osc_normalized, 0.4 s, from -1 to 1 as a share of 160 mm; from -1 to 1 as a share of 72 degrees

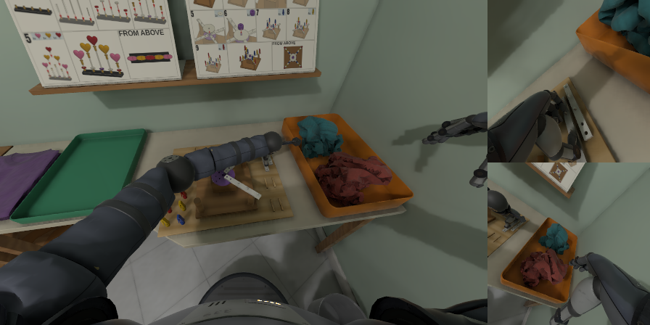R 361 -440 318, 0 0 -100, 100 0 0, 96, tips 15 -12 123, 21 106 124, 4 106 125, -13 107 122, -28 104 102. L 640 -93 11, 0 0 -100, -99 -14 0, 28, tips 16 -17 107, 16 -77 107, 7 -44 74, -10 -41 66, -21 -39 60. Base. Head 0 49. Camera 128 0 571, 66 0 -75, 0 -100 0

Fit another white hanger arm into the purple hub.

[0.000, 0.000, 0.000, 0.000, 0.000, 0.000, -1.00, 0.000, 0.000, 0.000, 0.000, 0.000, 0.000, 0.000, 0.000, 0.000, 0.000, 0.000, 0.000, 0.000, 0.000, 0.000, 0.001, -0.001, 0.019, 0.000, 0.000, 0.000, 0.80, -0.001, -0.018, -0.004, 0.005, 0.024, -0.011, 0.000, 0.000, -0.014, 0.000, 0.000, -0.017, 0.006, 0.001, -0.018, 0.000, 0.000, 0.000, 0.000, 0.000]
